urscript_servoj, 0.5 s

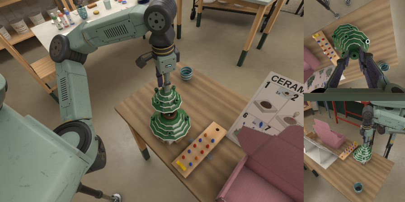R joints -47 117 58 111 52 106 145, 560 -116 239, 0 0 -100, 68 74 0, 25. Torso joints 562. Base. Camera 217 -320 650, 49 40 -78, 51 -85 -11
servoj([-0.8257, 2.0469, 1.0055, 1.9374, 0.9012, 1.8583, 2.5335])
rq_move(203)
set_torso([0.562])
set_base([0.000, 0.000, 0.0000])

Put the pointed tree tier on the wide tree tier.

servoj([-0.7289, 1.9954, 0.9686, 2.0076, 0.9035, 1.8732, 2.5017])
rq_move(219)
set_torso([0.561])
